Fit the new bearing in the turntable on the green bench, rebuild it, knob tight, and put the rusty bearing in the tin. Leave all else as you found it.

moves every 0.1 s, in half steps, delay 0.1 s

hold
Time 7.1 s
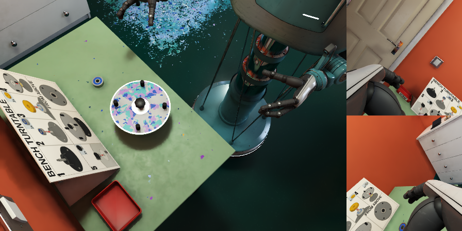C565 R475668417463529412412519544096t515488623i524605624m506606625e547617501 L569661348403514518518498598096t515512623i521394624m504394625e680635397

hold
Ri501500500
Ri502500500m501500500
Rm502500500
Rm502500500
hold
Ri501500500
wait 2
Lm500502500
Li498500500m500519499
Li496500500m500544485
Li495500500m501554462
Lm502540457
Li498500500m502517470
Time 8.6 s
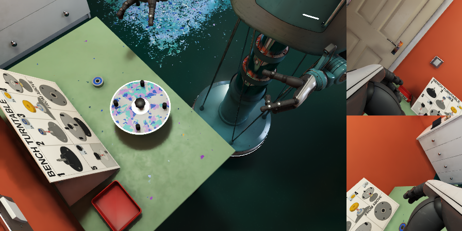C565 R475668417463529412412519544096t515488623i524605624m506606625e547617501 L569661348403514518518498598076t515512623i517395624m505448599e680635397

hold
Lm500501493
Lm500500495
L498500500
L492496498500502500500
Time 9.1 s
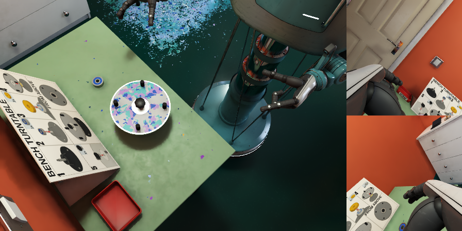C565 R475668417463529412412519544096t515488623i524605624m506606625e547617501 L569661348403514518518498598072t515512623i516395624m506456575e680635397

L482490498500506502500
L472484497498510502500
L462480497498512502500
L454474499498516500500
L448472501496518498500
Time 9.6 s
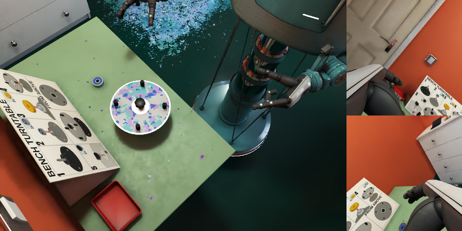C565 R475668417463529412412519544096t515488623i524605624m506606625e547617501 L562657348404512525525499597072t515512623i516394624m506456574e678637389

L450474501496520496500
L452476501494522492500
L458482499492524488500
L466488497490522484500
L474496493488520480500
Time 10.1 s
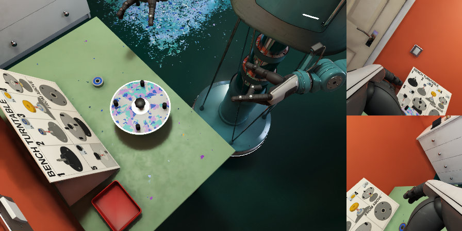C565 R474668417463529412412519544096t515488623i524605624m506606625e547617501 L550652348412521542543502590072t515512623i516394624m506456574e674639366

L484502486487518476500
L495510476485514472500e487456394
L507514466483508472500e492448402
L515518456483504472500e494444414
L521516449485502472500e496442426
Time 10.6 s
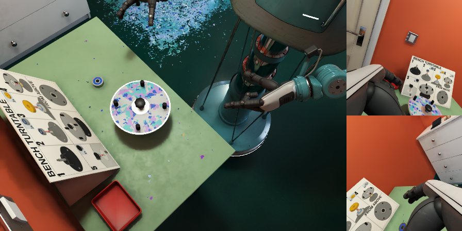C565 R474668417463529412412519544096t515488623i524605624m506606625e547617501 L549655343425545547554502584072t515512623i516394624m506456574e670630339

L525516447485500472500e498444436
L527512449485496474500e501448448
L527510451487494478500e501454460
L523506457490494482500e503460470
L519504468494496488500e501470478
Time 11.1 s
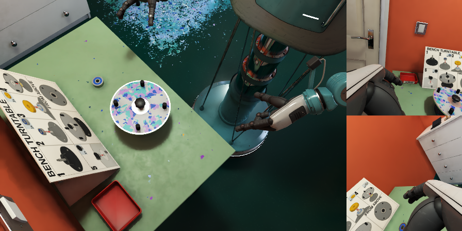C565 R474668417463529412412519544096t515488623i524605624m506606625e547617501 L556659329436566539552500586072t515512623i516394624m506456574e670616324

L513502478496498492500
L506502488
L502500496498500498500
L500500500
hold
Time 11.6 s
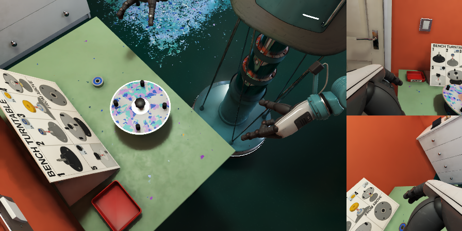C565 R474668417463529412412519544096t515488623i524605624m506606625e547617501 L558659325439571536550500586072t515512623i516394624m506456574e671611320

hold
R500498496500498500500
R501492478496492502500
R507480444488482504500e474512491
R514466408480468508500e454518485
R525450379476454511500e433520480
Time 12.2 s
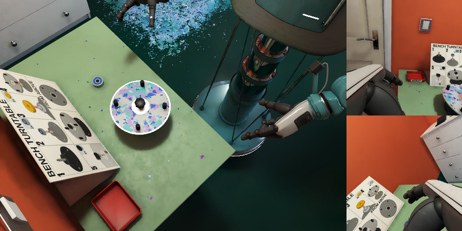C565 R475666411468525409409519537096t515488623i524605624m506606625e545618501 L558659325439571536550500586072t515512623i516394624m506456574e671611320

R541442363476440511500
R561438358480430512500
R575444366488422512500e391506461
R581458384500420514500e383496455
R576478408514424518500e379482453
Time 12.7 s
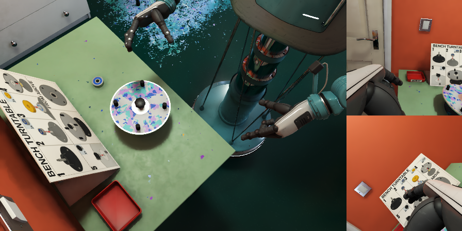C565 R490651377520507402403512481096t515488623i524605624m506606625e523623493 L558660325439571536550500586072t515512623i516394624m506456574e671611320

R558498437527434523500e381466453
R531514463535448527500e389450455
R498524482541462531500e401440458
R464528495543478535500e413436464
R442524505537490535500e431438474
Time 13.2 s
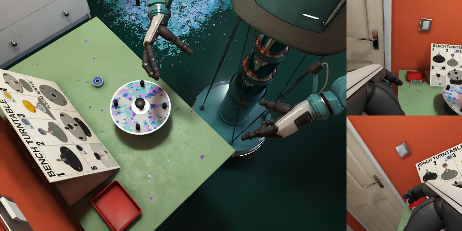C565 R504653362562537431424505435096t515488623i524605624m506606625e495614480 L558659325439571536550500586072t515512623i516394624m506456574e671611320

R430514510531500533500e448442481
R432504510523506529500e462450487
R444498507517506524500e476464491
R464496505508504514500e486478494
R484498502504502506500e494490498
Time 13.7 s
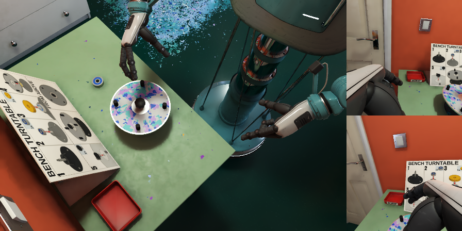C565 R487657365548569445424501435096t515488623i524605624m506606625e482601475 L558659325439571536550500586072t515512623i516394624m506456574e671611320

Re498498500
hold
hold
hold
B504500492
B511499476
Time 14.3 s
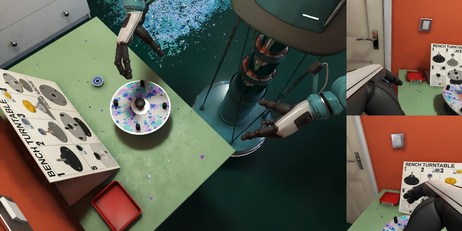C565 R485657365546571446423500436096t515488623i524605624m506606625e481599475 L558659325439571536550500586072t515512623i516394624m506456574e671611320

B519498459
B524498447
B527498441
B526498442
B522498451
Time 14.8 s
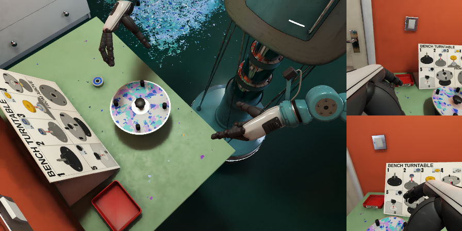C565 R472657375537571439414500448096t515488623i524605624m506606625e485599485 L538660324445571545563500577072t515512623i516394624m506456574e648611302

B515498467
B507499485
hold
hold
hold
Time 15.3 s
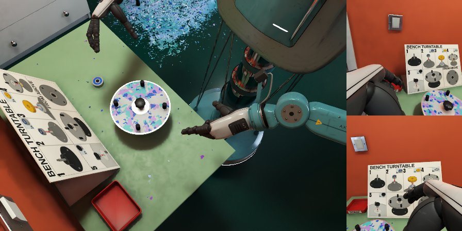C565 R463657384530571436409500458096t515488623i524605624m506606625e489599491 L523660326451571550571500570072t515512623i516394624m506456574e631611292

hold
hold
hold
hold
R500504500 L500504500e504510505
